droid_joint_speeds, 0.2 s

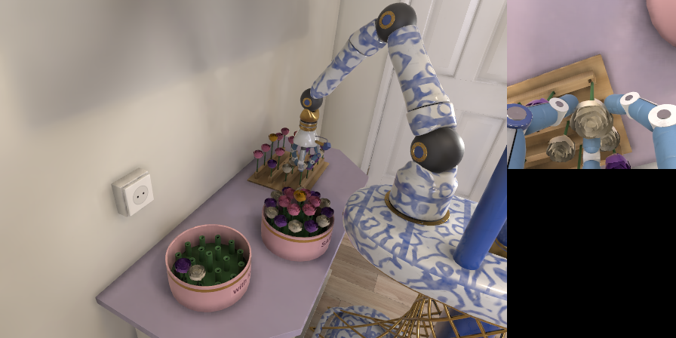R joints 42 37 23 114 -25 33 -44, 450 -166 132, 1 0 -100, 74 67 0, 31, tips 0 -23 146, 20 11 146, -21 12 146. Torso joints 583. Base. Camera 96 815 725, 43 -74 -52, -86 -51 3

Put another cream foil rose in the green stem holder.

[-0.28, -0.21, 0.10, 0.02, 0.14, 0.19, 0.25, 0.89, 0.000, 0.000, 0.000, 0.000, 0.000, 0.000, 0.000, 0.000, 0.000, 0.000, 0.000, 0.000, 0.00]
